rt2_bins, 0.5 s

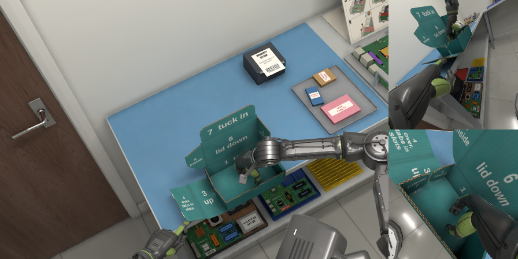R 485 31 872, -16 -12 -98, 80 56 -20, 31, tips 14 24 124, 24 70 125, 6 70 125, -10 40 66, -22 39 59. L 330 306 840, 14 -32 -94, -73 60 -31, 0, tips 32 -82 89, 27 -143 98, 6 -40 64, -10 -37 59, -22 -37 55. Base. Camera -195 181 2231, 56 -1 -83, -20 -97 -13

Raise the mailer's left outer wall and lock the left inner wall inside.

0 128 128 128 128 128 128 152 128 128 128 128 128 128 128 128 128 128 128 128 128 128 128 163 110 166 142 116 75 255 128 128 128 128 125 125 128 128 128 128 128 128 128 128 128 128 128 128
